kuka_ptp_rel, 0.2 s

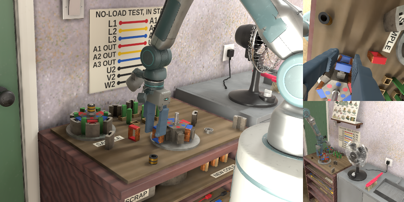R joints 5 41 115 0 23 94, 519 -43 71, 1 0 -100, 99 -16 1, 37. Torso joints 304. Camera -204 929 604, 56 -75 -34, -79 -61 6

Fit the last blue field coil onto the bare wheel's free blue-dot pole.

PTP_REL {A1 0.41, A2 1.24, A3 -0.57, A4 -0.02, A5 -0.11, A6 -0.37}
GRIP(27.6)
